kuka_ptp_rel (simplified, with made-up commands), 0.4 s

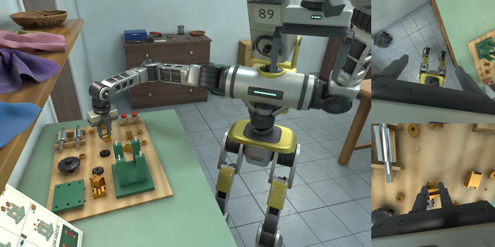R joints 114 104 -113 95 -104 94 -70, 274 -601 890, -7 -14 -99, -88 47 -1, 26. L joints 160 4 -139 56 -17 110 -148, 392 94 1305, 0 0 -100, 0 -100 0, 110. Torso joints 367. Base. Camera 969 80 1486, -78 -35 -51, -40 91 0

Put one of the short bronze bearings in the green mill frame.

R: PTP_REL {A1 3.39, A2 -7.59, A3 8.58, A4 2.17, A5 9.66, A6 14.14, A7 45.15}
R: GRIP(0.0)
L: PTP_REL {A1 0.01, A2 0.01, A3 0.00, A4 0.06, A5 0.00, A6 -0.05, A7 0.01}
